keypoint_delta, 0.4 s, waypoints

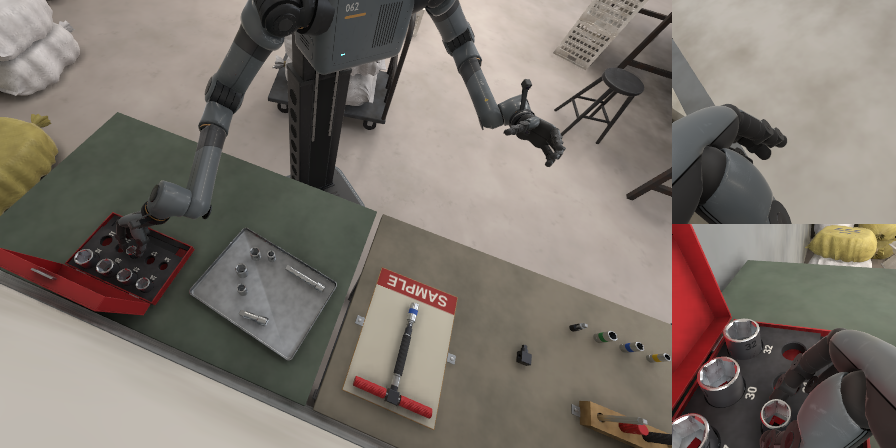R -463 817 337, -18 82 -54, -88 12 46, 11, tips 17 26 123, 25 63 124, 6 45 64, -14 42 56. L 551 512 547, -69 -17 -70, -72 20 66, 96, tips 17 13 122, 29 -106 123, 6 -107 125, -18 -107 121. Base. Camera 854, 10 87 48, 99 -11 0

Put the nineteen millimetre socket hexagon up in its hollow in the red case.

R500502500491502505510499495t501505499i499495499m500500500r500500500 L500500500 B500500500
